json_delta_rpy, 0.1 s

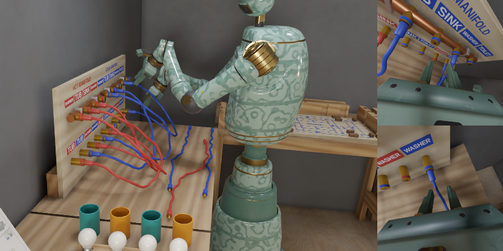R 557 -188 940, 54 -4 -84, -13 -99 -3, 32. L 566 -38 1102, 64 -22 -73, 13 -91 39, 32. Base. Camera 182 1607 1460, 8 -94 -32, -99 -10 6

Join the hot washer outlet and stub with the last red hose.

{"right": {"position": {"x": -19.6, "y": -3.1, "z": -4.9}, "rotation": {"roll": -0.1, "pitch": -0.3, "yaw": -3.9}}, "left": {"position": {"x": -12.8, "y": 23.9, "z": -1.6}, "rotation": {"roll": 0.9, "pitch": -1.6, "yaw": 4.8}}}
